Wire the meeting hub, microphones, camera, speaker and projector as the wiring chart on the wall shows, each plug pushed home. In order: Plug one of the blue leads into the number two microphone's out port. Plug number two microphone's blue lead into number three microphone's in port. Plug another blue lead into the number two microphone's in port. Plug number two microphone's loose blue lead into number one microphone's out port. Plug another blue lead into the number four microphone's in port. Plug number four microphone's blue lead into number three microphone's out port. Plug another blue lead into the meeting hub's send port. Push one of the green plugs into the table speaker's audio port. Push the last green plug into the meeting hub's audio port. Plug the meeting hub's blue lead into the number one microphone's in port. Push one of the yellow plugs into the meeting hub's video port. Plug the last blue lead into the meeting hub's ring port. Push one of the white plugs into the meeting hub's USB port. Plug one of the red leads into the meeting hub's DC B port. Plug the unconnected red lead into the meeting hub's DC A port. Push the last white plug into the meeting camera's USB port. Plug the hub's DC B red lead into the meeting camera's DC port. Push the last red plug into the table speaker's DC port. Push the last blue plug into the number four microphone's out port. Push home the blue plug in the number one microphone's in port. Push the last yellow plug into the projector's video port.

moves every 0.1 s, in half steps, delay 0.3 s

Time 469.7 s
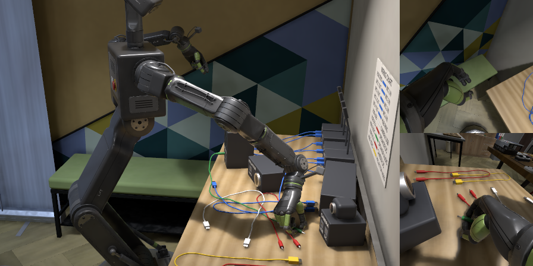C520 R577702564529591469429498429006t518531606i518562608m506544574r490540566l479539560e524612585 L505628806542584465467478408020t515471624i523436625m506436625r490460566l479461559e402599810

Rt499498500i500499499
Rt500506497i501494496m500500498r500500498l500501498
Rt501513495i502490493m500500497r500500497l501500497
Rt501517492i503486491m500500497l501500497
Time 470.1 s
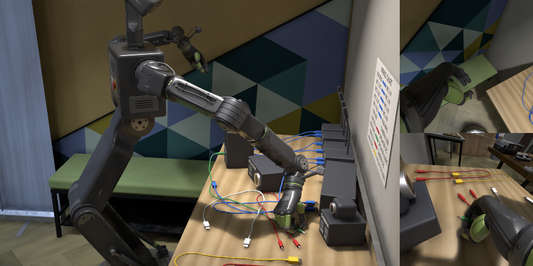C520 R577702563529591469429498429002t518533606i519556608m506544574r490540566l479539560e524612585 L505628806542584465467478408020t515471624i523436625m506436625r490460566l479461559e402599810

Ri503486492m500500497r500500497l501501497
Rt501516492m500500497r500500497l501501497
R498500496i503485491m500500497r500500497
Rm500500497r500500497l500500498
